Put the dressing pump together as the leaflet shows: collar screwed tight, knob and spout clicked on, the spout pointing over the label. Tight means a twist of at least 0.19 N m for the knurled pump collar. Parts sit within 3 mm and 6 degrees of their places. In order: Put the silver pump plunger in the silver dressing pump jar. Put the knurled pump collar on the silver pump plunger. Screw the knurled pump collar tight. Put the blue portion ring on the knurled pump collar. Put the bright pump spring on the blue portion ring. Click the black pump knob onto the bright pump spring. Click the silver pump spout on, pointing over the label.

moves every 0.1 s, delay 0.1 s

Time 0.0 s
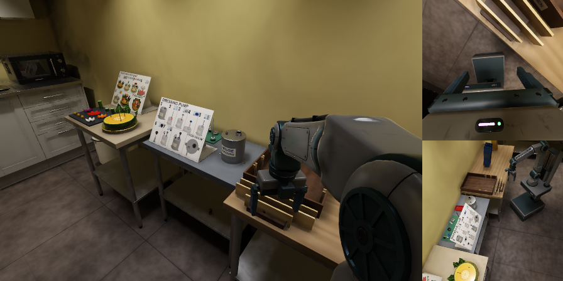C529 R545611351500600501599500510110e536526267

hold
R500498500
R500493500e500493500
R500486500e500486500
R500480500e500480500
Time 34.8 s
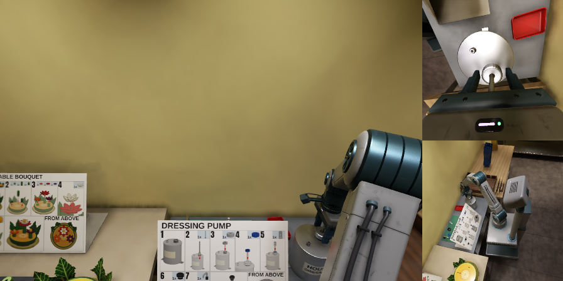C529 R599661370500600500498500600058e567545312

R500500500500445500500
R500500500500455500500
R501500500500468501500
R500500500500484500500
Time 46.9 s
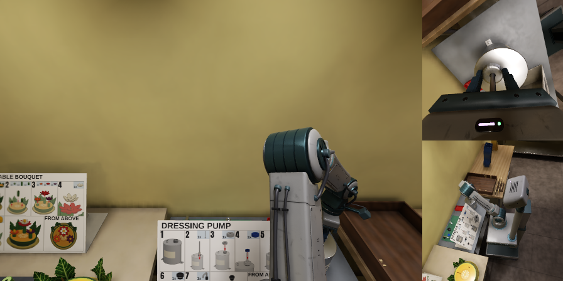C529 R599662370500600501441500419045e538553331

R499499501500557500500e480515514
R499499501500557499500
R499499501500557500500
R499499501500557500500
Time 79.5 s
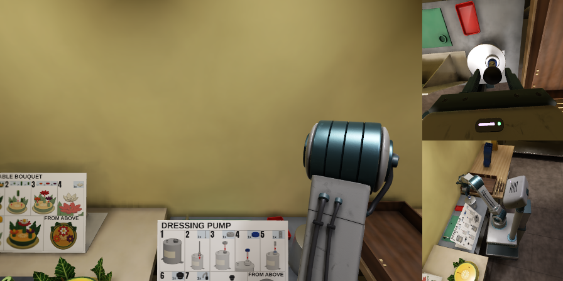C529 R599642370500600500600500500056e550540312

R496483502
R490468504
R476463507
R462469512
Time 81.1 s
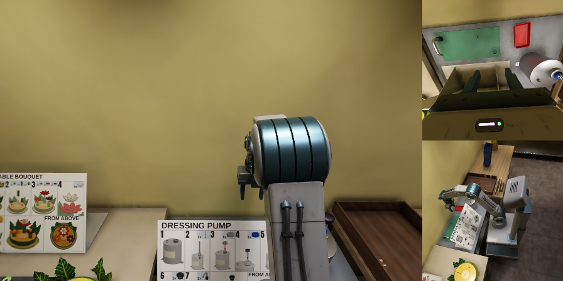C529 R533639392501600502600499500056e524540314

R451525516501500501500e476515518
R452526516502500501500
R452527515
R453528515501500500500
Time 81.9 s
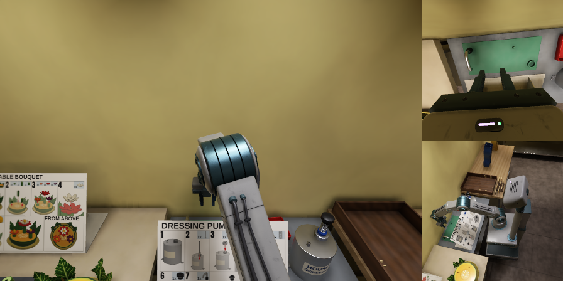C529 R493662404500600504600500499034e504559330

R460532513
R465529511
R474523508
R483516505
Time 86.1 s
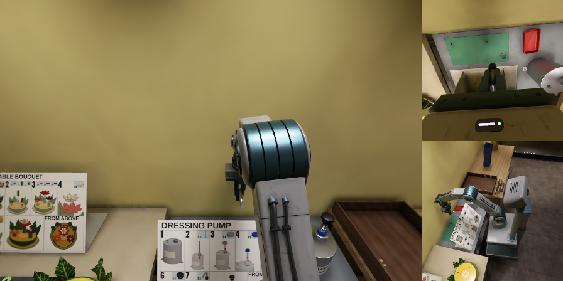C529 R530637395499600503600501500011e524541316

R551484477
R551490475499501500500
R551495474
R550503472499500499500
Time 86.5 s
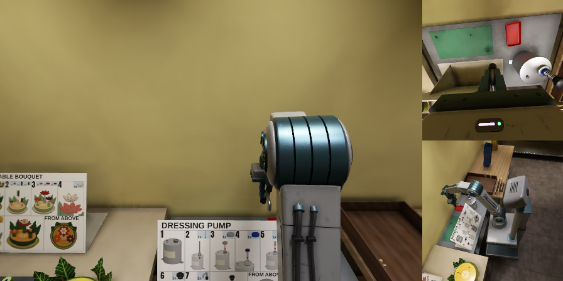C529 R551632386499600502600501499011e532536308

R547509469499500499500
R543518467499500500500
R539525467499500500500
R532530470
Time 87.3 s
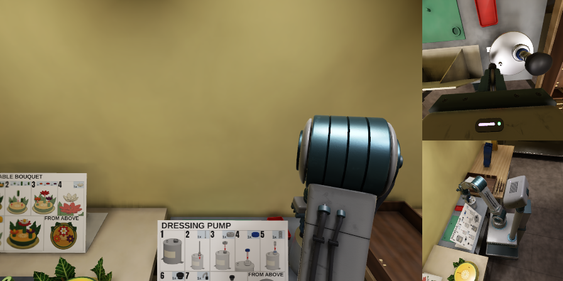C529 R580649362500600500600500499011e543535305

hold
hold
hold
R506502500
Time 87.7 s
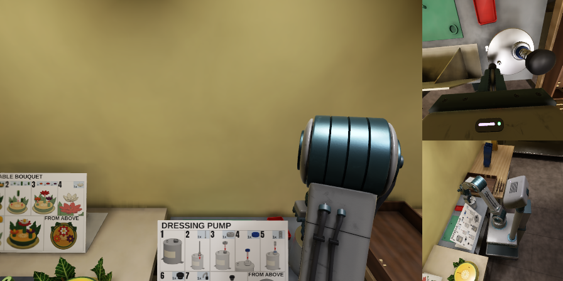C529 R580650362500600500600500499011e543535305

R511504499
R513505499
R510504500
R505504500
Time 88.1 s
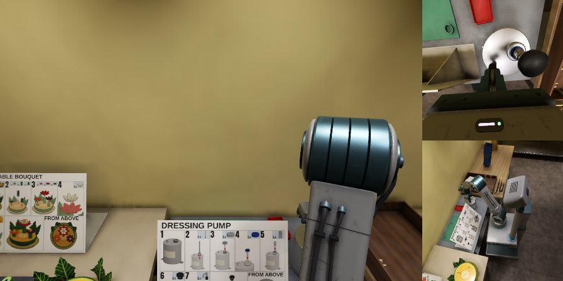C529 R585651361500600500600500500011e545536307

R502504500
R501506500499500500500
R500507500
R500510500
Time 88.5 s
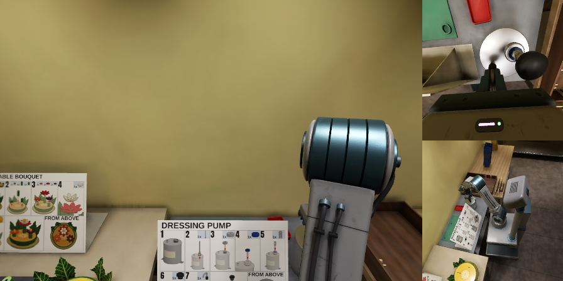C529 R585654361500600499600500499011e546537309

R500510500
R500507499
R500503499
hold
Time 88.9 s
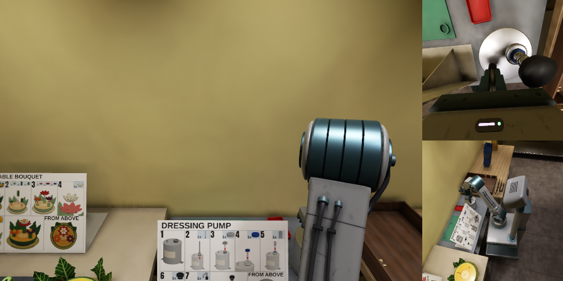C529 R585657361500600500600500500011e547538310

hold
R500502499
R500503499
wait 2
R500504499
R500505499
R500507499
R500509499
R500509499
hold
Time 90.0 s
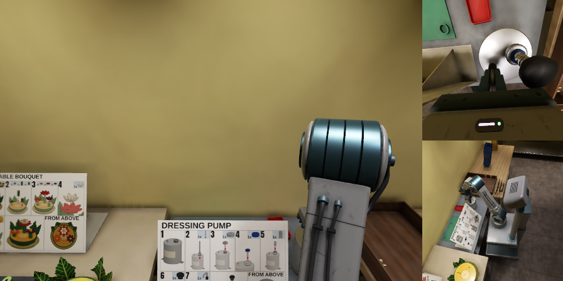C529 R585657362500600500600500500011e547539311

R500506499
R500504499
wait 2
R500501499
R500498499
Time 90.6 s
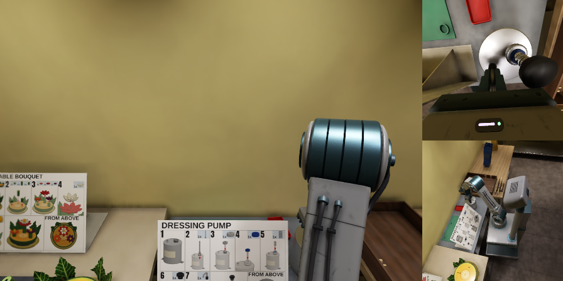C529 R585657362500600500600500500011e547538310

hold
hold
R500498499500500501523
Re497500501
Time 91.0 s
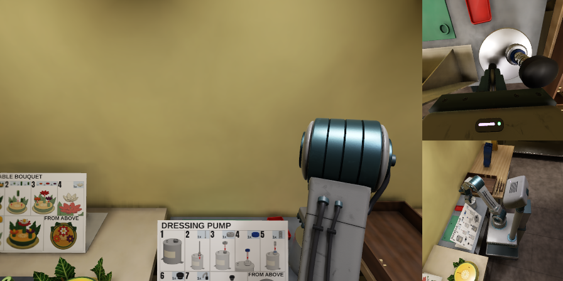C529 R585657361500600500600500500012e547538310

R500498499
hold
R501498500
R501486500
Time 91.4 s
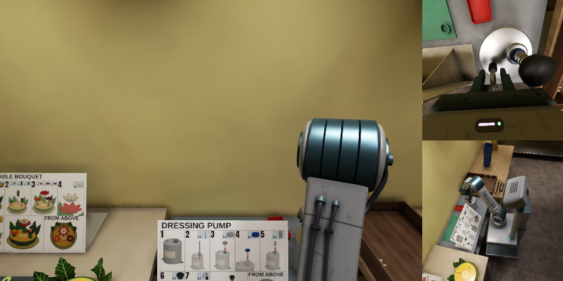C529 R585656361499600500600501500034e546538310

R500471500
R501459498
R502454495
R506452491
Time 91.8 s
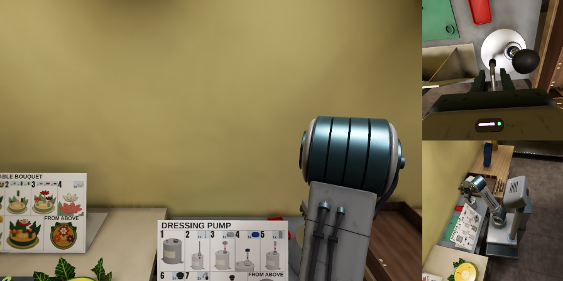C529 R586646361499600500600501500034e544535304

R508452485499501500540
R510457481499501500540
R511465480500500500538
R510475484
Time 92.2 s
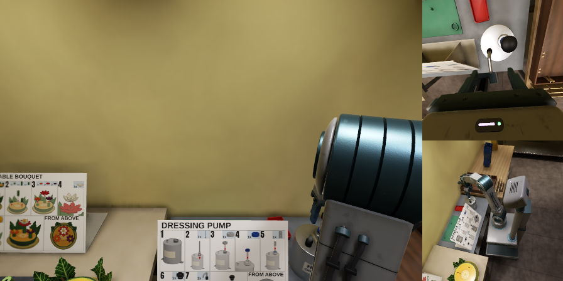C529 R588626356499600500600501499074e543530291

R507484488
R503493494
hold
hold
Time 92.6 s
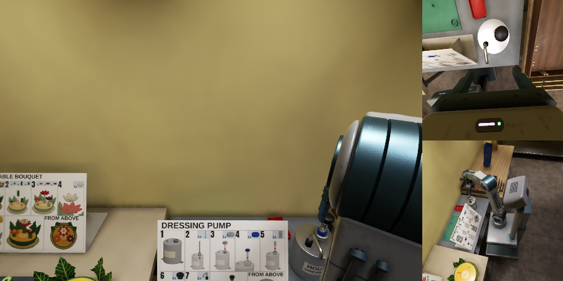C529 R591619350499600500600501499090e542528285

hold
R500500500
hold
hold
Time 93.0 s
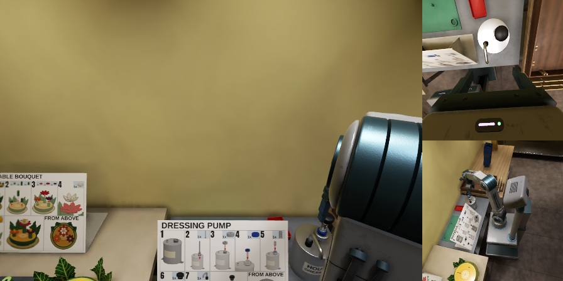C529 R591619350499600500600501499090e542528285

hold
hold
hold
hold
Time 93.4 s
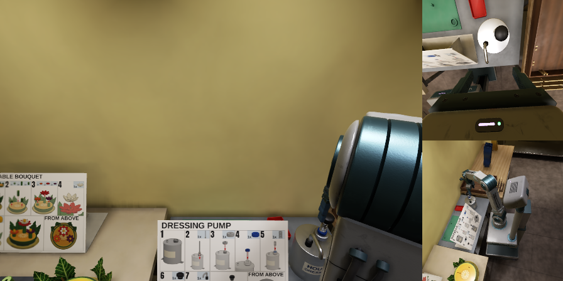C529 R591619350499600500600501499090e542528285

done
